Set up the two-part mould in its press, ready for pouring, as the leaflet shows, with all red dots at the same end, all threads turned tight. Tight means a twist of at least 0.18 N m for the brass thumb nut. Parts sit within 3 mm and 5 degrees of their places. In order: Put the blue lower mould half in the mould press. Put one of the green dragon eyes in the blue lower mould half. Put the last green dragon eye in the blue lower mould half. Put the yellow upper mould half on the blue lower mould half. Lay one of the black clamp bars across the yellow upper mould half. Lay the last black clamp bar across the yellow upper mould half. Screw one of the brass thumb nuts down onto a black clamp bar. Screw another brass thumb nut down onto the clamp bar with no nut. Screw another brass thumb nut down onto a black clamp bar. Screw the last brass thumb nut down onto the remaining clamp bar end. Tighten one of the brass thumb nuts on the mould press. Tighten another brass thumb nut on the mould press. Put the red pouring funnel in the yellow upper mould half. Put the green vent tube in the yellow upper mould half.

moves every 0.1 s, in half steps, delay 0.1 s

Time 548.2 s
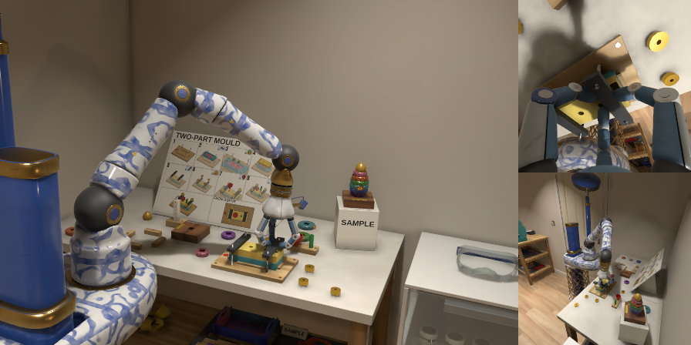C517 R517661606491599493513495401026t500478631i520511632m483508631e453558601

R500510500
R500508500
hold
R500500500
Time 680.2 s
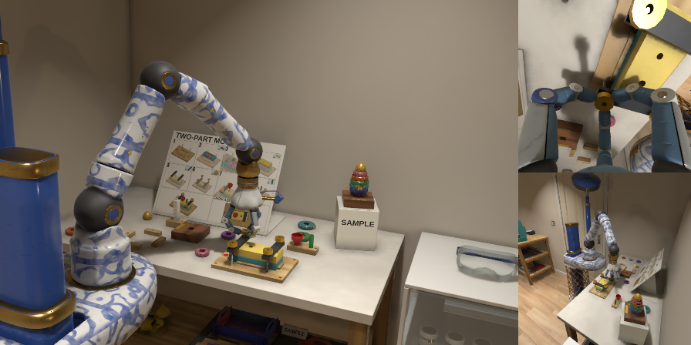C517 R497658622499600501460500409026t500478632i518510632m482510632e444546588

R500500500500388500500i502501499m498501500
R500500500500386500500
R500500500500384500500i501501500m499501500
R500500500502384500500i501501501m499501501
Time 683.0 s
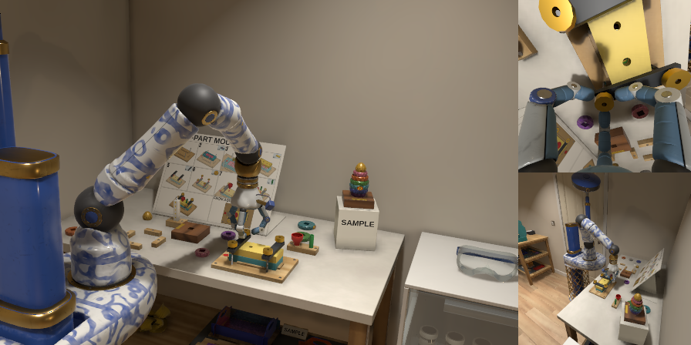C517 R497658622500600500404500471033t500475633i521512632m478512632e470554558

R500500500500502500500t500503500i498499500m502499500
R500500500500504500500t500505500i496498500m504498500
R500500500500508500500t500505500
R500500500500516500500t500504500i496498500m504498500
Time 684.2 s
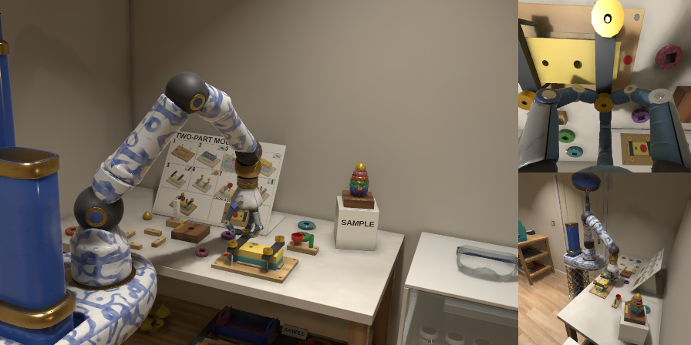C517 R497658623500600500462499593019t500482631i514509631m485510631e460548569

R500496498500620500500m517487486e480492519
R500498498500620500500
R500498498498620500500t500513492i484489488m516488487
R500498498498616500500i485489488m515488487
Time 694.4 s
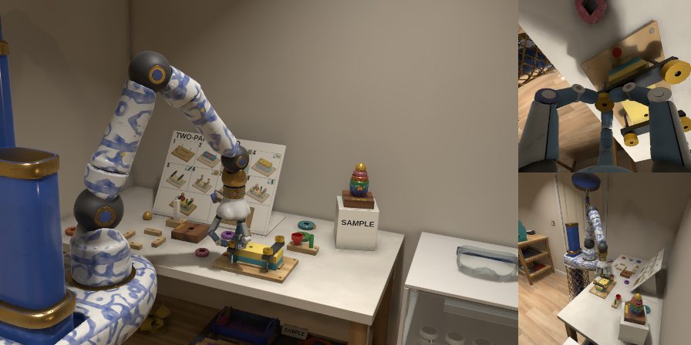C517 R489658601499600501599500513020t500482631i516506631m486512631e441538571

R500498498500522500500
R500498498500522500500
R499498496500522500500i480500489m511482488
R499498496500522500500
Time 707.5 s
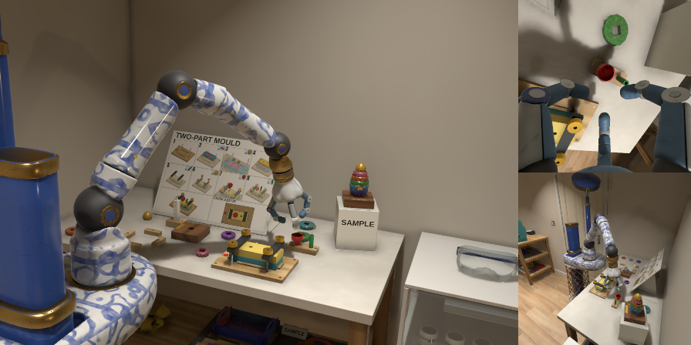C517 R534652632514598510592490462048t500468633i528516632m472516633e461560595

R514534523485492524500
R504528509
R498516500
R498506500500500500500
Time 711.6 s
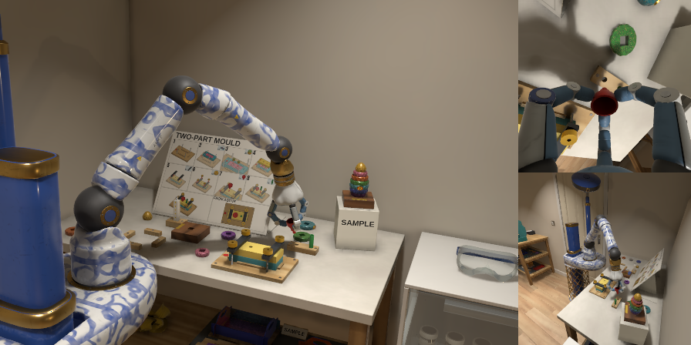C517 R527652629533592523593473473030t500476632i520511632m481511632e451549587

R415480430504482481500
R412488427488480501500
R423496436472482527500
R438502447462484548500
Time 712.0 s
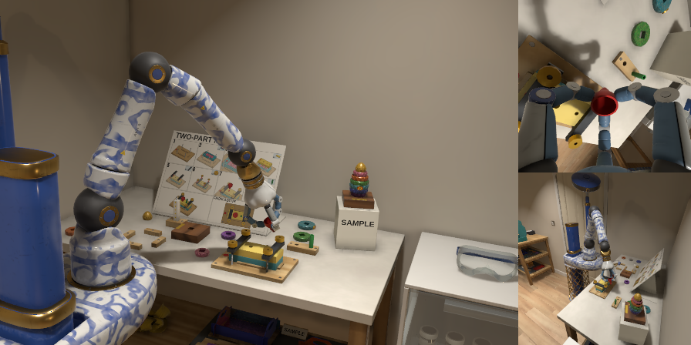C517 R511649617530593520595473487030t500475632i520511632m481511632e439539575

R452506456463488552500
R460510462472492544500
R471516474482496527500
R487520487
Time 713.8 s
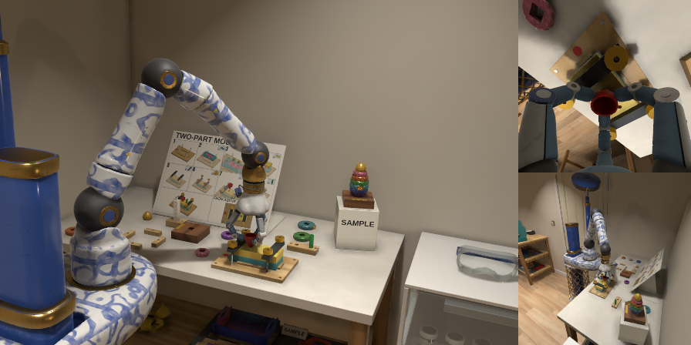C517 R501657608499600501600501497030t500475632i520511632m481511632e446543580

hold
hold
hold
Rt500502499i498499499m502499499
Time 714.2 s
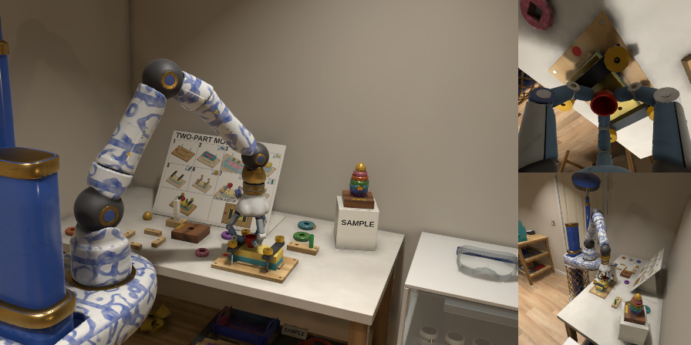C517 R501658608499600501600501497031t500475633i520511632m480510632e446543580

R500500500502502500500t500500499i500500501m501500500
Rt500499500i501501500m499501500
Rt500498500i501501500m499501500
Rt500497500i502501499m498501500
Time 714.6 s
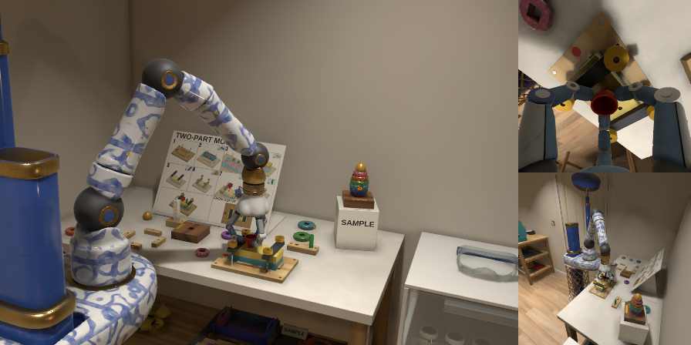C517 R501658608499600502600501496033t500474632i522512632m479511632e446543580

Rt500497500i503501500m497501500
Rt500496500i504503500m494503500
R500496500m495503500
R500482500
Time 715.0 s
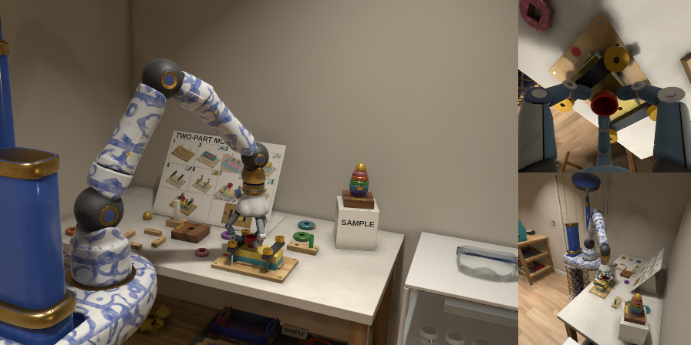C517 R501658608499600502600501496043t500470632i525515632m474514632e446543580

R502466501501500496500i502501500m499502500
R516452508511498479500
R533448517521494460500
R547462524530492445500
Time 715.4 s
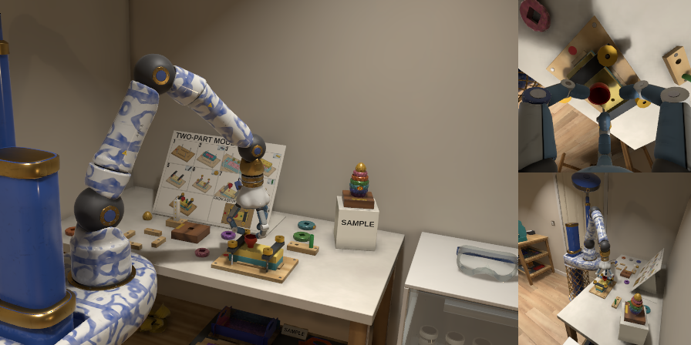C517 R506648611519597513598482498046t500469632i527516632m473516632e439539575

R557482533532490439500
R576500541523488451500
R594510547509488469500
R601518554496486491500
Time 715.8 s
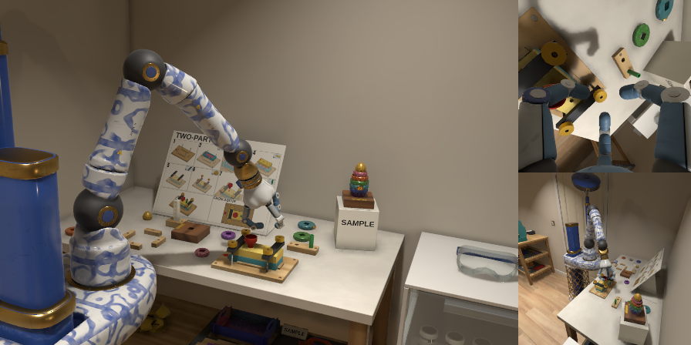C517 R521647619543586527589455500046t500469632i527516632m473516632e441539574

R598520555484486510500e586554551
R583520546475488533500e594572557
R571518536468492547500e601594562
R557518531469494549500
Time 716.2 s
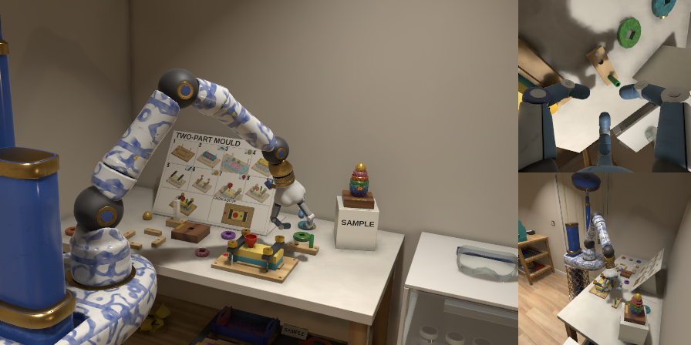C517 R539651628523596515596475514046t500469632i527516632m473516632e461554586

R552520527474494543500
R538522520482496529500
R519524510491498514500
R505518505
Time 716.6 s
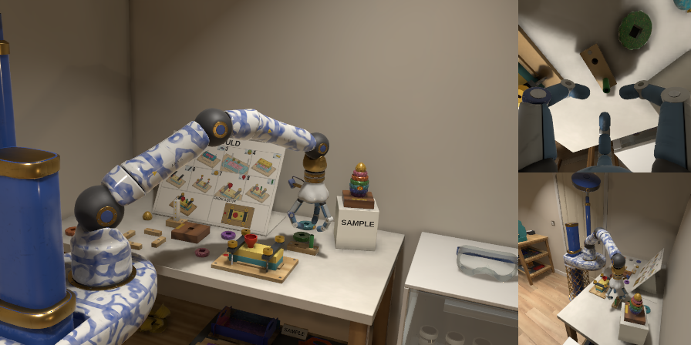C517 R546656632500600501598500519046t500469632i527516632m473516632e476577594

hold
hold
hold
R500506500t500502500i498499500m502498500
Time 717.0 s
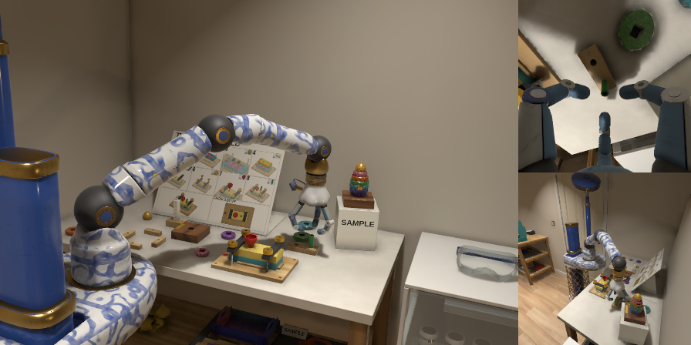C517 R546657632500600501598500519046t500469632i527516632m474516632e477578594

R500514500t500508500i493496500m507496500
R500522500t500499500i499500500m501500500
R500524500t500502499i496498499m504498499
R500524500t500504500i497498500m503498500
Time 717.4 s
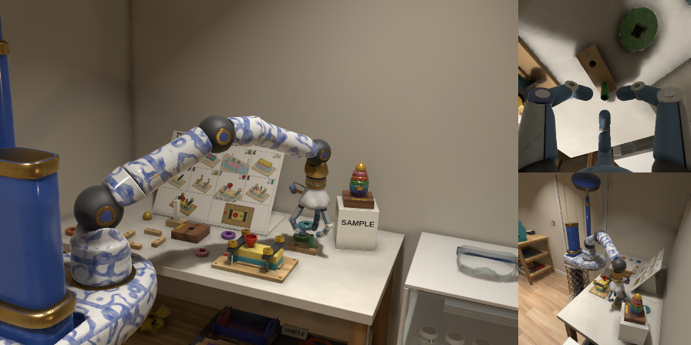C517 R546662632499600501598500519037t500472632i523513632m478513632e477579594

R500522500
R500516502i497498501m503498501
R500510500t500503500i497498500m503498500
R500504500t500500499i499499499m502499499
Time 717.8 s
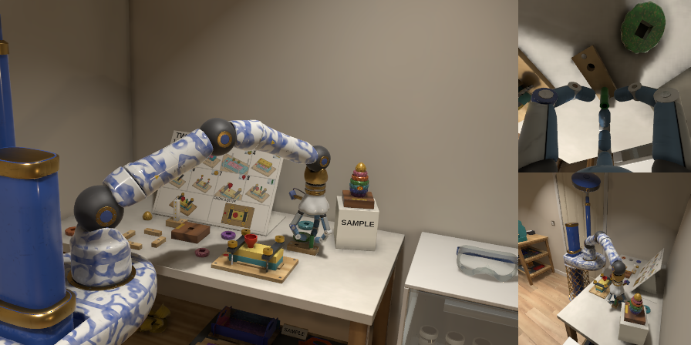C517 R547665632499600501598500519028t500477632i520511632m481511633e478580595

Rt500502499i496498498m504497498
Rt500499500i500500501m500500501
Rt500501500i498499500m502499500
Rt500502501i499500501m501500501
Rt500504501i496498501m504498501
Rt500504501
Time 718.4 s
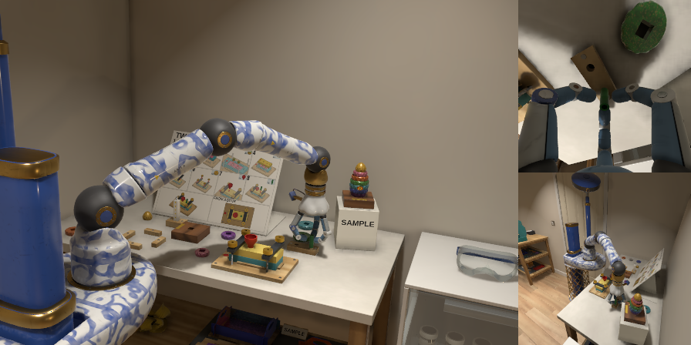C517 R547665632500600502598500519023t500479632i517510632m484509632e478581595

Rt500505500i496498500m504497500
Rt500504500i495497500m505497500
Rt500504500i495497500m505497500
Rt500504500i496497500m505497500
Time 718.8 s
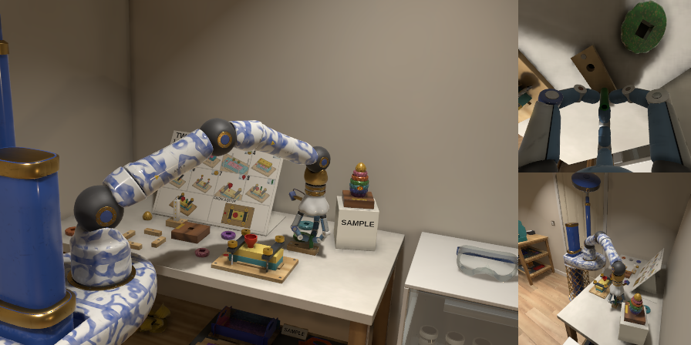C517 R547665632500600502598500519012t500485633i512507633m489506633e478580595

Rt500500499i499499499m501499499
Rt500501498i497498497m504498496
Rt500503497i494497495m506497495
hold
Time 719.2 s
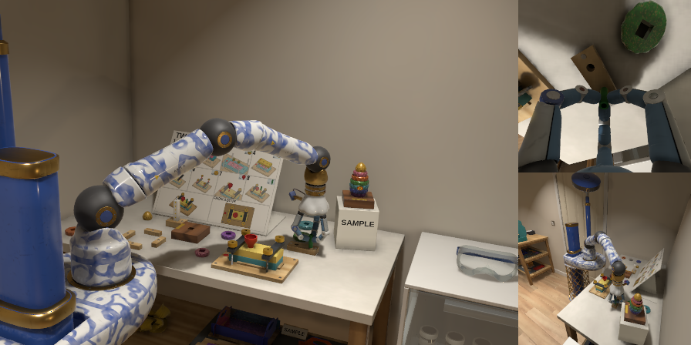C517 R547665632500600502598500519009t500485632i511506633m491505633e478581595

hold
R500490500m504498497
R500476498i496497497
R495458495504498493500
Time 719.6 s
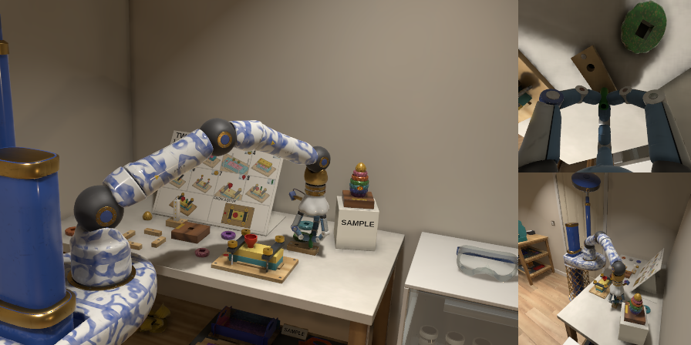C517 R547664632500600502598500519008t500486632i510506632m491505632e478580594

R490446492510496481500
R480444484519494467500
R470452477524492455500
R451456460523488451500
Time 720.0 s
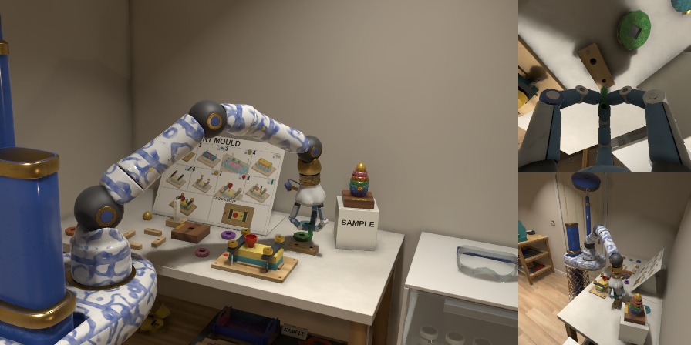C517 R543652630522597514595476521008t500486632i510506632m491505632e465558587

R429458445516484457500
R413464431504482474500
R406474426491480496500
R415486430477480524500
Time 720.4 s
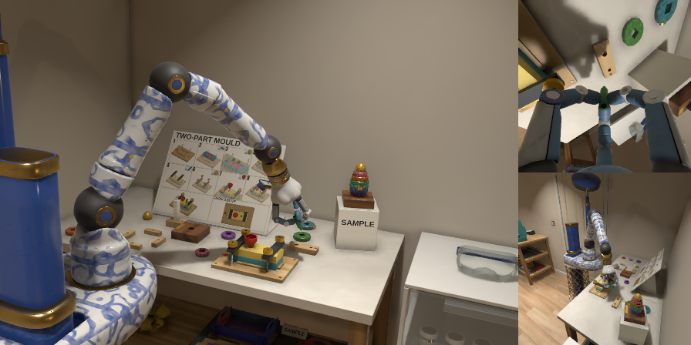C517 R527644617539589522584456531008t500486632i510506632m491505632e445540573

R428496441467482551500
R446510454467488559500
R459524465473492552500
R472532476482494537500
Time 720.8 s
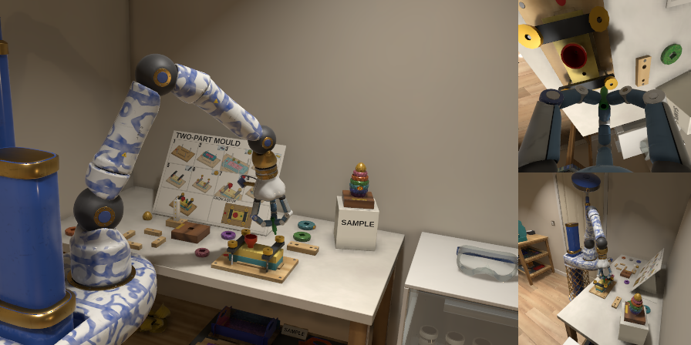C517 R514645607508599507589489545008t500486632i510506632m491505632e448542573

R487534487
R497526495
hold
hold
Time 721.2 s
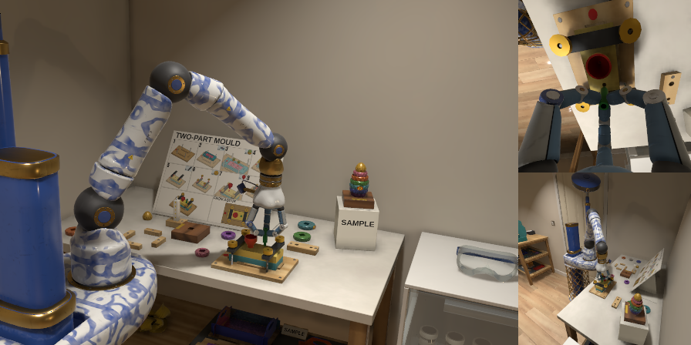C517 R511651604497600502588502547008t500486632i510506632m491505632e452544574

hold
R500500500
R500504500499500502500
R500506500
R500510502
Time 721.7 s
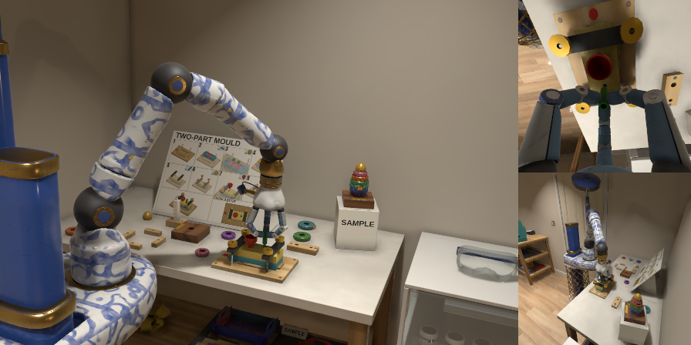C517 R511651604495600501588503547008t500486632i510506632m491505632e453545575

R500512500
R500512500
R500510500
R498510500
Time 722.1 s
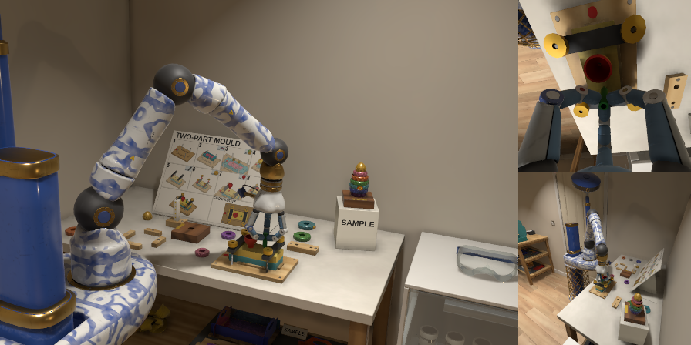C517 R511654605495600501588504547008t500486632i510506632m491505632e454546575

R500512500
R500510500
hold
hold
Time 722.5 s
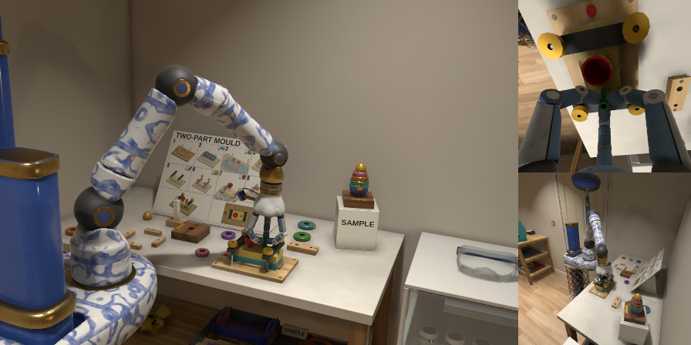C517 R511656605495600501588503547008t500486632i510506632m491505632e455546576

R500500500m503497498
R500500500500502500500t500502499i498499499m501499499
Rt500499500i501500500m500501500
Rm499501500
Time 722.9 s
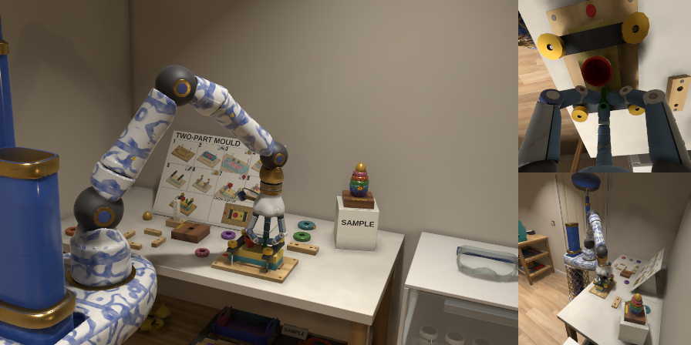C517 R511656605495600501589503546009t500485632i511506632m490505632e455546576

Rt500498500i502501500
Rt500498500i502501500m498501500
Rt500496500i503502500m497502500
R500498500t500491500i508505500m490506500
R500486500t500486500i513508500m486508500
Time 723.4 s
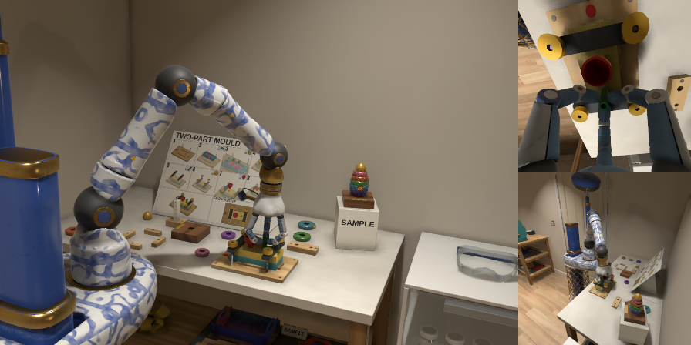C517 R511656605495600501589503546020t500480632i515508632m486508632e455546576

R500466500m487508500
R498438499502500493500t500494500
R495416497507498486500
R484410492514498472500i502501500
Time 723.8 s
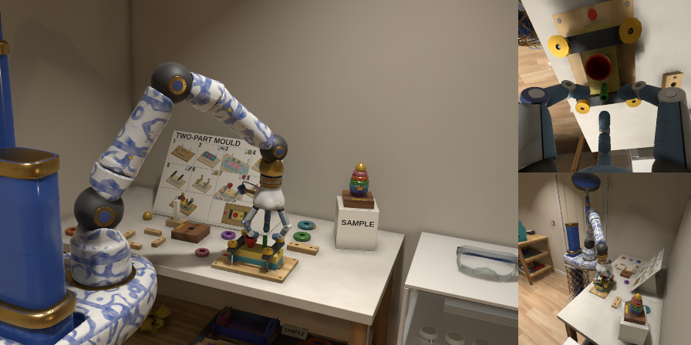C517 R511647605499600503589500546044t500469632i526515632m474515632e447541572

R471416484517498461500
R456424478518498455500
R446434474518496456500
R446444474514496466500
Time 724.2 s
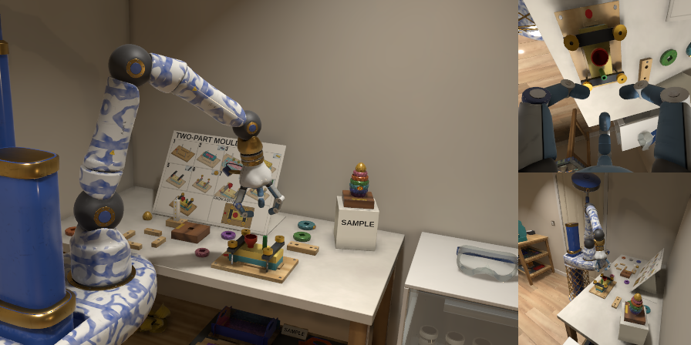C517 R505630601527595515583469546046t500469632i527516632m473516632e420532558

R453454476510498475500
R467468483505500486500
R479480489501500496500
R490492494
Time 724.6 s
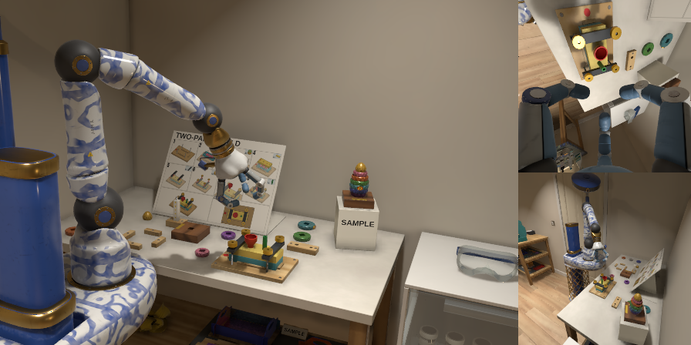C517 R496621597542588521576453545046t500469632i527516632m473516632e404533549

R498498499
hold
hold
hold
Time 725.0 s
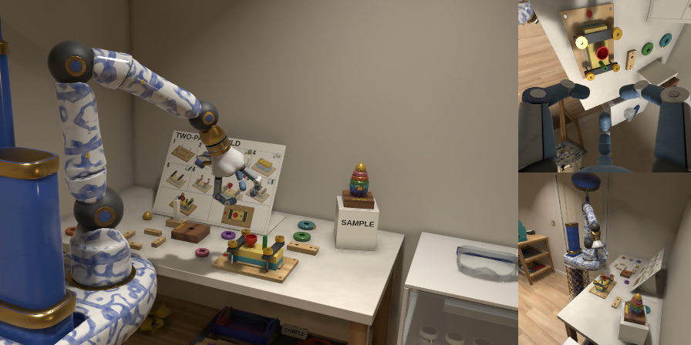C517 R496620596542588521576453545046t500469632i527516632m473516632e404533549

hold
hold
hold
hold
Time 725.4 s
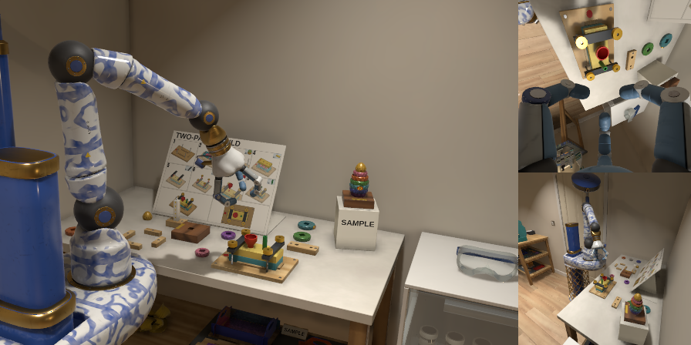C517 R496620596542588521576453545046t500469632i527516632m473516632e404533549

hold
hold
hold
hold
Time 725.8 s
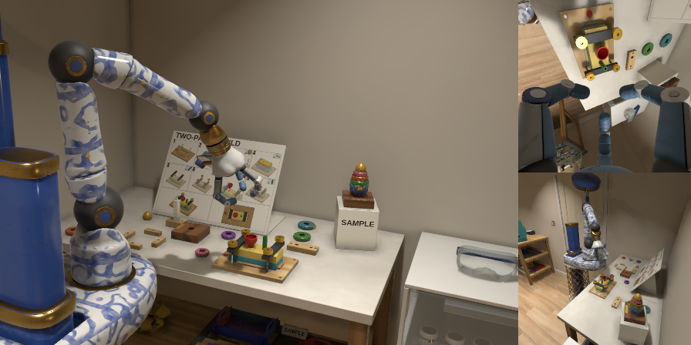C517 R496620596542588521576453545046t500469632i527516632m473516632e404533549

done
